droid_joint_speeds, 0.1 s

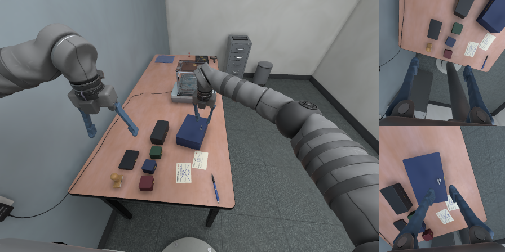R joints 82 5 -84 57 -139 105 33, 659 -6 169, 10 -2 -99, -24 -97 0, 40. L joints 99 66 -82 126 -121 125 -154, 397 289 327, 0 0 -100, 15 -99 0, 124. Camera 100 8 688, 69 7 -72, 10 -99 0

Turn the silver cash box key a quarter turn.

[0.09, 0.09, 0.00, 0.19, 0.03, 0.11, 0.05, 0.68, 0.00, 0.00, 0.00, 0.00, 0.00, 0.00, -0.01, 0.00]
